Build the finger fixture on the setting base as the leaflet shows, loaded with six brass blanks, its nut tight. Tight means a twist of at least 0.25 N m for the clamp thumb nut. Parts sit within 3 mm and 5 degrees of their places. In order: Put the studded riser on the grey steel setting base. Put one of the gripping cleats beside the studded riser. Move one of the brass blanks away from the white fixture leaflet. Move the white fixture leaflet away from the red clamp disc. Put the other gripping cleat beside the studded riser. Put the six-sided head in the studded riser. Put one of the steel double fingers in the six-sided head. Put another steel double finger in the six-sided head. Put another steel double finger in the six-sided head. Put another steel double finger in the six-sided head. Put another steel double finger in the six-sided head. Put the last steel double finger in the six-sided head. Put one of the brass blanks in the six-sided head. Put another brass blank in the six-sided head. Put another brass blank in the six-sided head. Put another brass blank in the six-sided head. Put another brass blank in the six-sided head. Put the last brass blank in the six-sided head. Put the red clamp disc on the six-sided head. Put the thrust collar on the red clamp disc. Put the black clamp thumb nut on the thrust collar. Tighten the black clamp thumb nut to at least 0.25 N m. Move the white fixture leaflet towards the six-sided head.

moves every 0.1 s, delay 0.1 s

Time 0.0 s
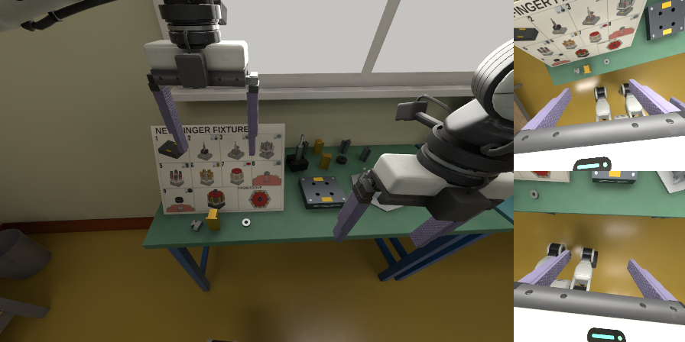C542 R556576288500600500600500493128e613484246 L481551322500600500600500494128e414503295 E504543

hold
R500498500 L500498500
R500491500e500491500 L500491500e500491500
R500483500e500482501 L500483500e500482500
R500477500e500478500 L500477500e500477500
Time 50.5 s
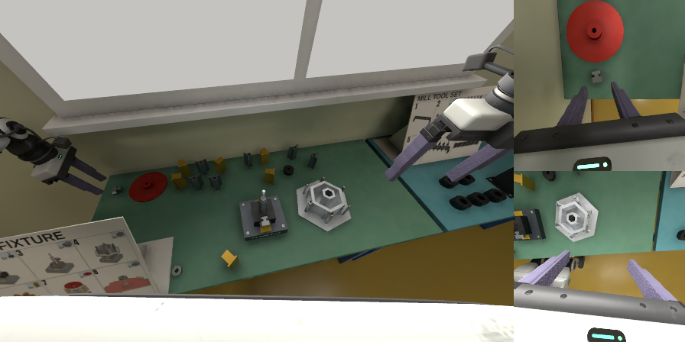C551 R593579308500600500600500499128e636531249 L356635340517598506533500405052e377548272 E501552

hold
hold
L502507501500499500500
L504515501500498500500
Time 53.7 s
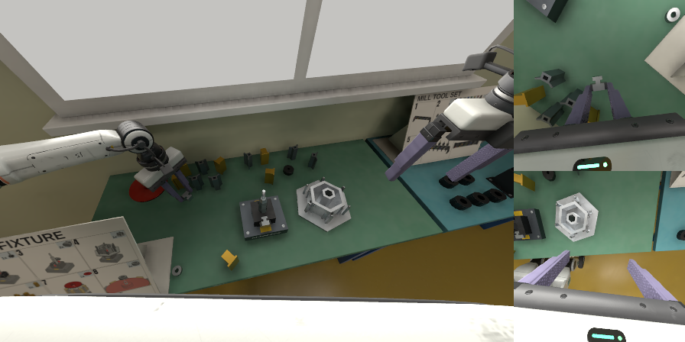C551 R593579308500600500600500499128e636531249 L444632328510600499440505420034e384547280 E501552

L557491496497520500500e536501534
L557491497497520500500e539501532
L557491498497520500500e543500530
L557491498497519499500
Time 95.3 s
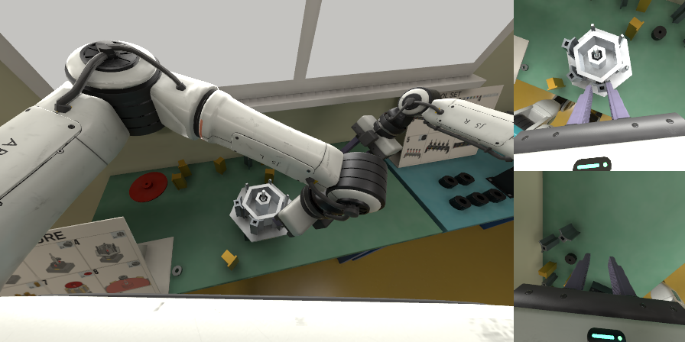C551 R572619354466594507527517405040e619545278 L514607299479595523578501563031e458525304 E501552

R486508545491530512500 L452499506493509499500
R486508542491527511500 L446501506493511499500
R487508537492524509500 L444502506493512499500
R490507526494517506500 L443502505494512499500
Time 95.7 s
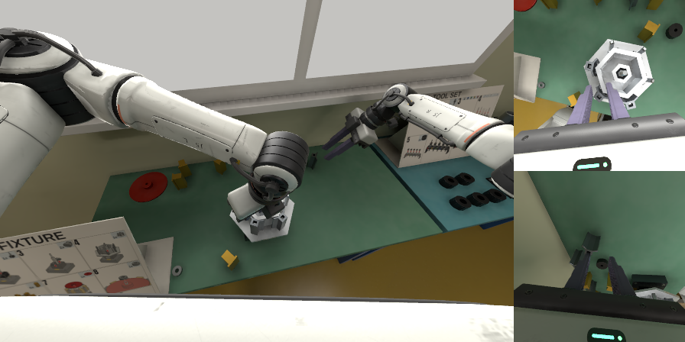C551 R566622372454588510484503401040e603550291 L492607301485597517587505549031e430524305 E501552

R494507516497510504500 L443502505494512499500
R497504508499505502500 L442502505494512499500
L441502506494513499500
L440502506494513498500
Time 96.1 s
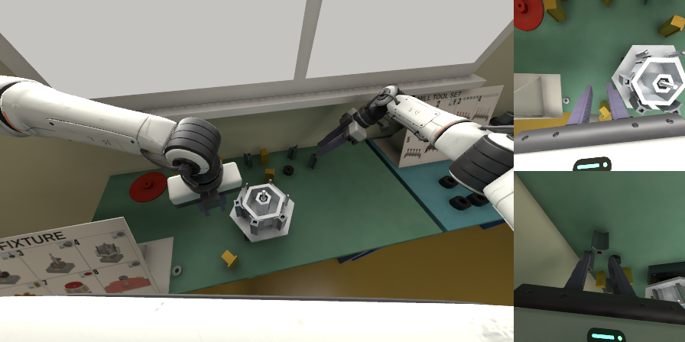C551 R564624376451587512475499403040e596551294 L466608304491599510595506531031e399525294 E501552

R501500500 L440501505495513498500e441502451
L440501505495513498500e450503448
L441502505495513498500e459506448
L445502505495512498500
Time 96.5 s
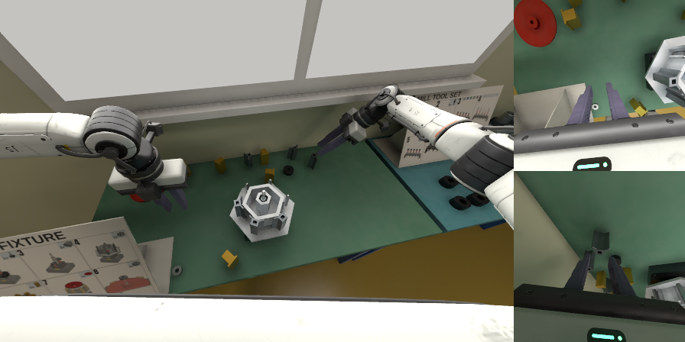C551 R564624376452587512475500403040e596551294 L440609306497600504599502511031e375528270 E501552

L453502505496511498500
L467501503498508499500
L479500502499505500500
L490500501
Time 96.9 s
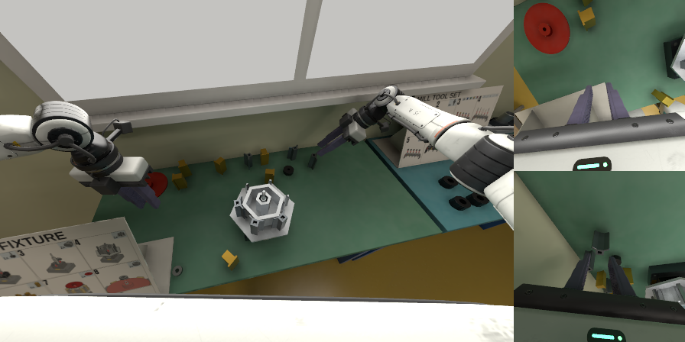C551 R564624376452587512475500403040e596551294 L424609307501600500600499499031e369530257 E501552

hold
hold
R500500500
R499501500
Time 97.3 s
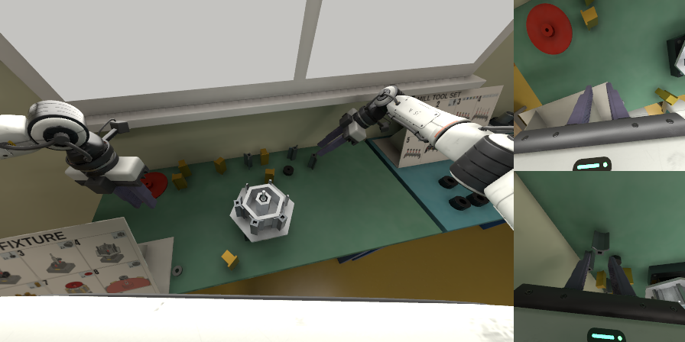C551 R564624376452587512475500403040e596551294 L423609307500600500600500498031e369531257 E501552

R496506501
R492512502
R488518503
R486522504
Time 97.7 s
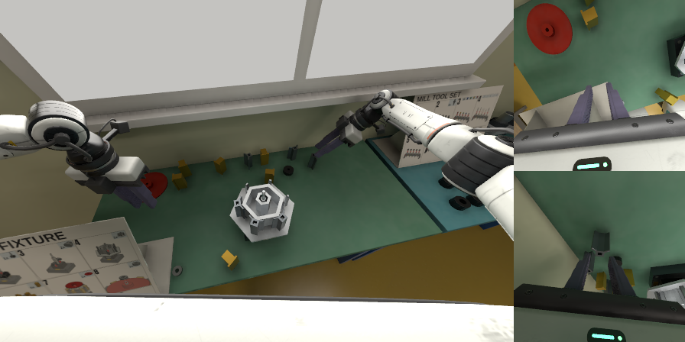C551 R561629377452587512475500403040e592554296 L424609307500600500600500498031e369531257 E501552

R488521503
R491515502500500500460
R496508501
hold
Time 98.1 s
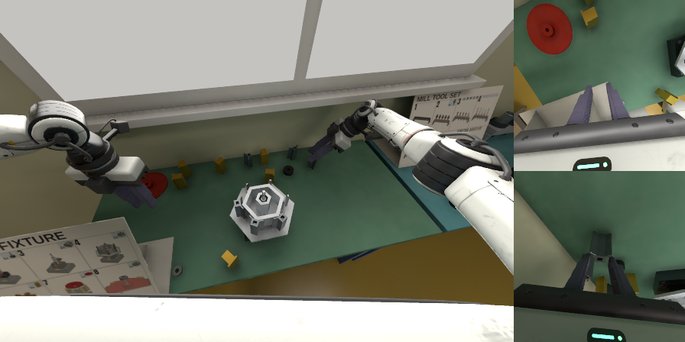C551 R557636378451587512475499403040e584557298 L424609307500600500600500498031e369531257 E501552

hold
R500500500
hold
R500499500
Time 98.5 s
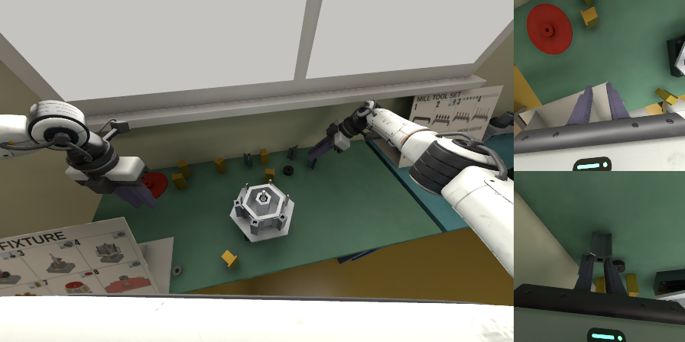C551 R557636378452587512475499403021e584557298 L424609307500600500600500498031e369531257 E501552

R498494499
R495488497501501500500
R488483493501504500500
R482482488500505500500
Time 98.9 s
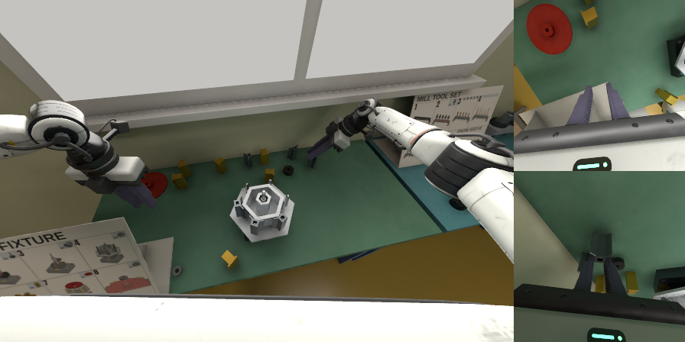C551 R555632376453587514472500404021e594555294 L424609307500600500600500498031e369531257 E501552

R476481484500506500500
R468478480500508500500
R460474475500509500500
R455472472500510500500
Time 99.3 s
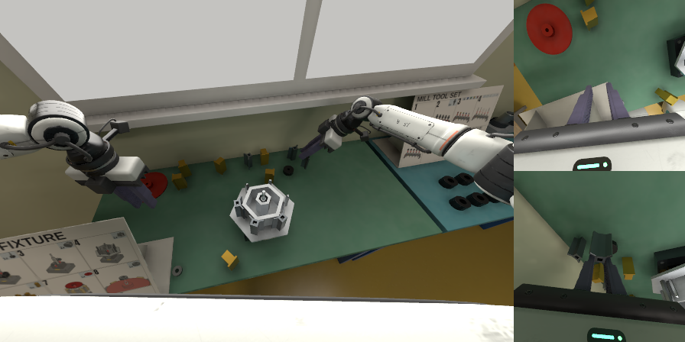C551 R541623368456587520461501408021e606549289 L423609307500600500600500498031e368531257 E501552

R453471471500511501500
R453471471500511501500
R453471470499511501500
R453472470499511501500
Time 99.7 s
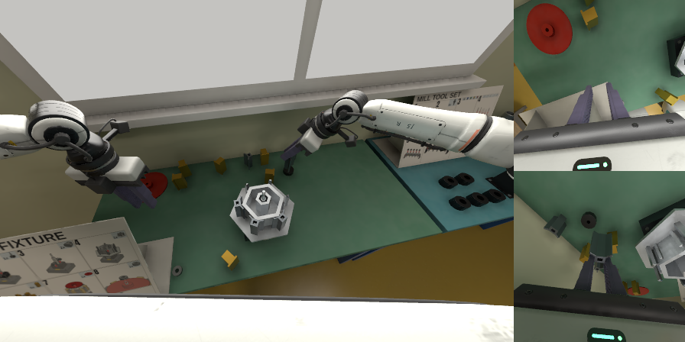C551 R521610355460587528446502416021e606541290 L423609307500600500600500498031e369531257 E501552

R454473470500512501500e484483512
R457475469500511501500e479483514
R460477468499510501500e477485514
R464482468498510502500
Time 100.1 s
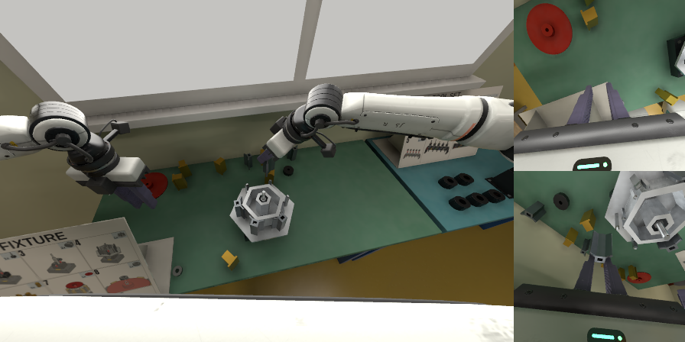C551 R502599341464587534433502426021e598534296 L424610307500600500600500498031e369531257 E501552

R467487470499509502500
R475495477499506501500 L500500500
R484500486499504501500
R492502494
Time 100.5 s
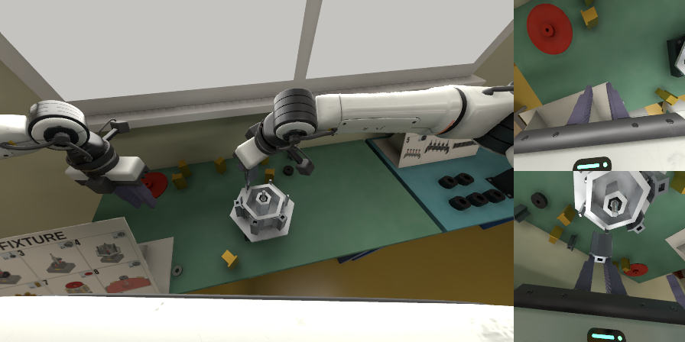C551 R491597331466587537426500433021e588533300 L424609307500600500600500498031e369531257 E501552

R498501498
L500500500
hold
hold
R501503500500501499500
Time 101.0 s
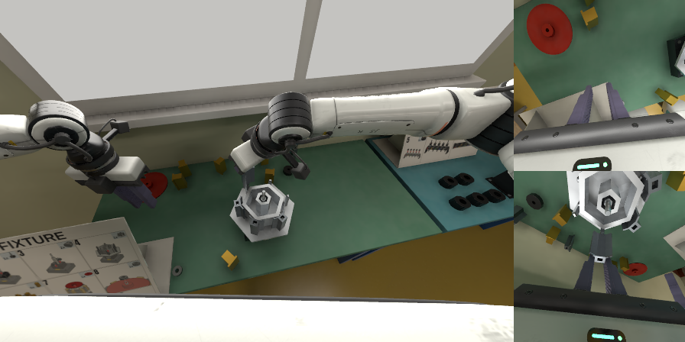C551 R490597331466587537425499433021e588533300 L423610307500600500600500498031e369531257 E501552

R501506499
R500507499500500499500
R500506499
R500507500
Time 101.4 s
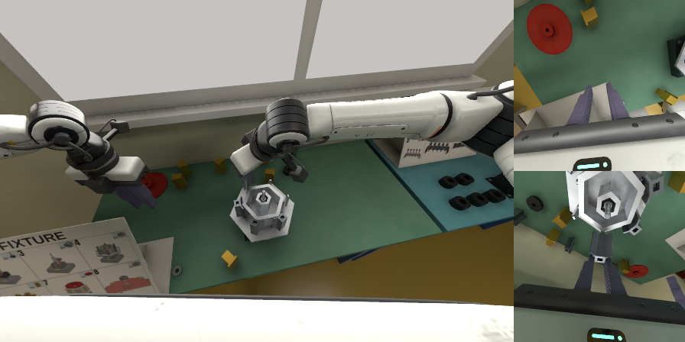C551 R490600331468587537425500434021e587535300 L423610307500600500600500498031e369531257 E501552

R500510500
R501514500
R501518500
R501520500e499508500
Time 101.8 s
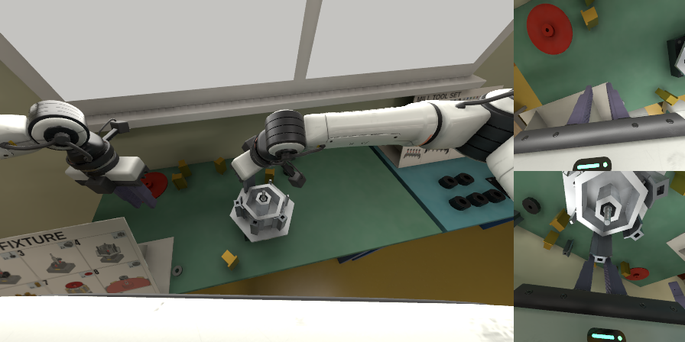C551 R490606331467587537425500434021e587539300 L423610307500600500600500498031e369531257 E501552

R501519500e498508500
R501516500e498508500
R501513500e498507500
R501509500e499504500
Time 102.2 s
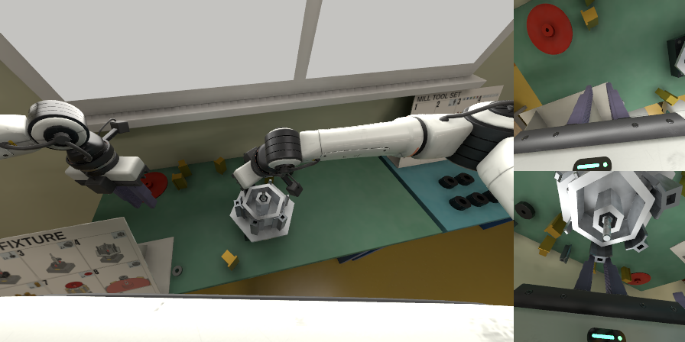C551 R490614331467587537425500434021e586542300 L423609307500600500600500498031e369530257 E501552

R501505500e499501500
R501502500
hold
hold
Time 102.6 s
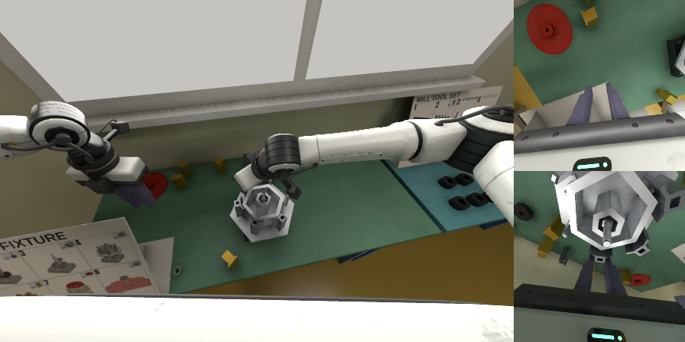C551 R490615331467587537425500434021e586543300 L423610307500600500600500498031e369531258 E501552

hold
R500499500500500500500
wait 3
R500500500500500500510
hold
